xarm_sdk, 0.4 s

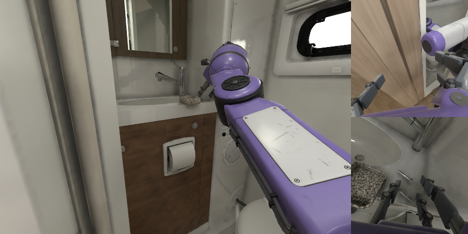R 879 -564 47, 72 -14 -68, 6 -97 25, 50. L 306 226 132, 55 -70 -45, -78 -62 0, 128. Camera 259 -45 129, 84 -47 -26, -48 -88 0
right.set_servo_cartesian([878.7, -563.8, 47.4, 159.7, -43.4, 17.5])
right.set_gripper_position(331)
left.set_servo_cartesian([306.4, 225.8, 131.9, 179.7, -63.1, -51.2])
left.set_gripper_position(850)

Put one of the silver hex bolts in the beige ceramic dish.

right.set_servo_cartesian([908.8, -546.9, 57.4, 154.9, -46.5, 11.4])
right.set_gripper_position(444)
left.set_servo_cartesian([306.4, 225.6, 131.9, 179.7, -63.1, -51.2])
